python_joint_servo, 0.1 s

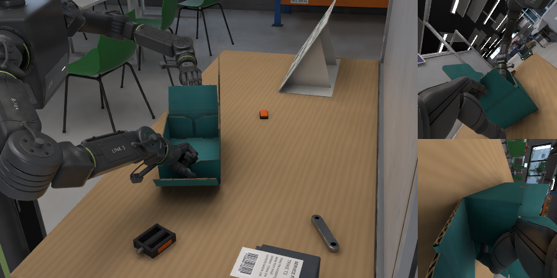R joints 57 61 -90 120 25 -26 -22, 484 -148 31, 74 -6 -67, -2 99 -11, 0, tips 18 31 90, 16 42 92, 6 38 52, -9 36 47, -18 35 42. L joints 44 65 -60 104 143 -46 -85, 452 156 117, 9 -57 -82, -13 81 -57, 72, tips 13 3 105, 18 -82 106, 3 -82 105, -11 -83 102, -23 -82 89. Torso joints 682. Base. Camera 541 -1119 664, -2 88 -48, 100 0 -4
right.servo_j([0.990, 1.070, -1.570, 2.088, 0.432, -0.461, -0.379])
right.gripper.move(0.000)
right.move_thumb(0.018, 0.031, 0.090)
right.move_index(0.016, 0.042, 0.092)
right.move_middle(0.006, 0.038, 0.052)
right.move_ring(-0.009, 0.036, 0.047)
right.move_little(-0.018, 0.035, 0.042)
left.servo_j([0.761, 1.136, -1.054, 1.807, 2.487, -0.795, -1.479])
left.gripper.move(0.072)
left.move_thumb(0.013, 0.003, 0.105)
left.move_index(0.018, -0.082, 0.106)
left.move_middle(0.003, -0.082, 0.105)
left.move_ring(-0.011, -0.083, 0.102)
left.move_little(-0.023, -0.082, 0.089)
torso.move(0.682)
base.move(0.000, 0.000, 0.000)

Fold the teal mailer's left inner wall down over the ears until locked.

right.servo_j([0.972, 1.068, -1.562, 2.078, 0.407, -0.454, -0.371])
right.move_thumb(0.021, 0.050, 0.076)
right.move_index(0.019, 0.030, 0.083)
right.move_ring(-0.009, 0.036, 0.046)
right.move_little(-0.018, 0.034, 0.043)
left.servo_j([0.812, 1.058, -1.090, 1.828, 2.405, -0.759, -1.388])
left.gripper.move(0.073)
left.move_index(0.018, -0.082, 0.105)
left.move_ring(-0.011, -0.082, 0.102)
